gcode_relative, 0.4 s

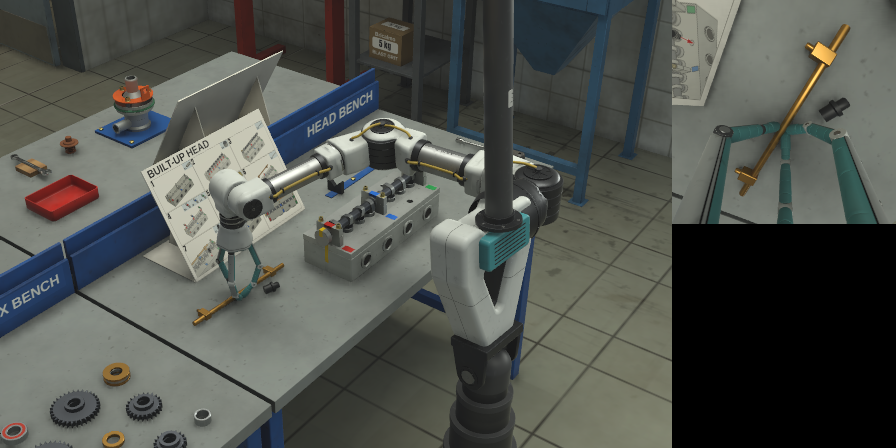R 607 162 11, 0 0 -100, -100 -6 0, 7, tips 0 -13 199, 6 6 198, -5 6 198. Base. Camera -824 1310 1388, 58 -60 -54, -73 -69 -2

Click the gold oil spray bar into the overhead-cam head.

G91 G1 X0.0 Y-7.0 Z16.7 A0.0 B0.0 C0.0 S0.0
M100 (index) 2.2 -0.3 0.0
M100 (middle) -2.2 -0.3 0.0
